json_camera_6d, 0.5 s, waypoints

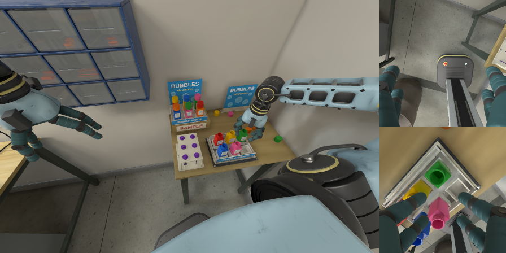R 249 30 561, 0 65 76, 83 42 -36, 41, tips 19 -29 131, 19 28 131, -19 28 131, -19 -28 131. L -306 33 316, 0 66 76, 89 -34 30, 112, tips 19 66 131, 19 -66 131, -19 -66 131, -19 66 131. Base. Camera 577, 0 -65 -76
{"right": {"position": [0.249, 0.030, 0.561], "rotation": [0.553, -0.632, 0.543, 0.833, 0.421, -0.359], "gripper": 0.041, "thumb": [0.019, -0.029, 0.131], "index": [0.019, 0.028, 0.131], "middle": [-0.019, 0.028, 0.131], "ring": [-0.019, -0.028, 0.131]}, "left": {"position": [-0.306, 0.033, 0.316], "rotation": [-0.456, -0.672, 0.583, 0.890, -0.345, 0.299], "gripper": 0.112, "thumb": [0.019, 0.066, 0.131], "index": [0.019, -0.066, 0.131], "middle": [-0.019, -0.066, 0.131], "ring": [-0.019, 0.066, 0.131]}, "base": [0.000, 0.000, 0.000]}

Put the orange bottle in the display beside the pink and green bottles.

{"right": {"position": [0.391, -0.069, 0.660], "rotation": [0.403, -0.691, 0.601, 0.915, 0.305, -0.263], "gripper": 0.042, "thumb": [0.019, -0.029, 0.131], "index": [0.019, 0.029, 0.131], "middle": [-0.019, 0.029, 0.131], "ring": [-0.019, -0.029, 0.131]}, "left": {"position": [-0.305, 0.033, 0.316], "rotation": [-0.457, -0.673, 0.582, 0.890, -0.345, 0.300], "gripper": 0.112, "thumb": [0.019, 0.066, 0.131], "index": [0.019, -0.066, 0.131], "middle": [-0.019, -0.066, 0.131], "ring": [-0.019, 0.066, 0.131]}, "base": [0.000, 0.000, 0.000]}
